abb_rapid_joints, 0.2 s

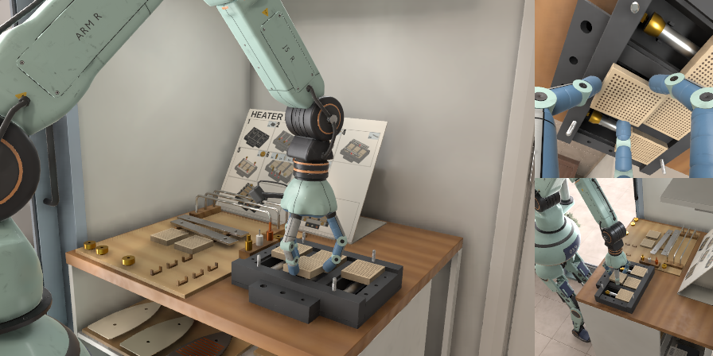R joints 17 30 106 1 40 -19, 434 -147 62, -6 -1 -100, 100 2 -6, 58, tips 0 -34 146, 32 19 146, -33 19 146. Torso joints 291. Base. Camera -246 -577 405, 77 59 -24, 61 -79 2
MoveAbsJ [17.3,30.2,106.5,0.5,40.2,-19.1], vmax, fine, tool0;
g_MoveTo 57.5;
Set_thumb [0.0,-34.2,146.1];
Set_index [32.4,19.2,146.4];
Set_middle [-33.5,18.8,146.3];
Set_torso [291.4];
Set_base [0.0,0.0,0.0];

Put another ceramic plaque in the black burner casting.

MoveAbsJ [17.0,31.4,104.8,-0.2,42.1,-18.7], vmax, fine, tool0;
g_MoveTo 42.3;
Set_thumb [0.0,-31.6,145.2];
Set_index [19.5,16.2,143.4];
Set_middle [-20.4,16.3,143.3];
Set_base [0.1,0.0,0.0];
